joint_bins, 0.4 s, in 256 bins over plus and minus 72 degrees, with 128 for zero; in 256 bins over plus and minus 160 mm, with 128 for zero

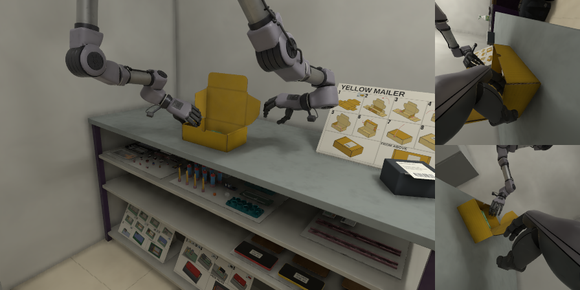R joints 25 18 51 86 -97 -133, 482 -219 129, 28 58 -76, -37 80 48, 44, tips 15 17 124, 23 76 126, 5 77 125, -13 77 122, -34 75 109. L joints -19 -6 100 49 -51 -129, 371 116 58, 69 -2 -72, -1 100 -4, 40, tips 15 -20 124, 23 -74 125, 5 -75 126, -13 -75 122, -34 -75 109. Torso joints 647. Base. Camera -555 -666 406, 77 53 -34, 58 -82 3

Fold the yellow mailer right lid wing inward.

137 125 114 124 129 123 100 128 130 128 128 127 128 128 128 128 128 128 128 128 128 128 136 126 115 123 135 126 105 128 128 128 128 128 128 128 128 128 128 128 128 128 128 128 128 128 128 128
